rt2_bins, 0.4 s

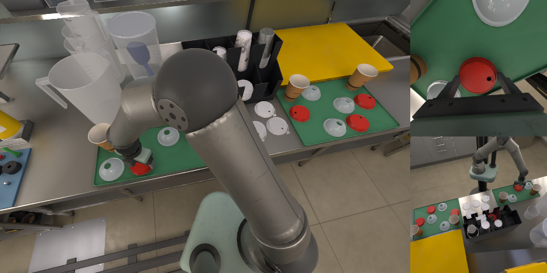R 143 499 25, 0 8 -100, 5 -100 -8, 88. Base. Head 20 60. Camera -5 173 672, 47 17 -87, 35 -94 0

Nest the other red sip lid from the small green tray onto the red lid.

0 128 127 172 128 128 128 65 128 128 128 128 128
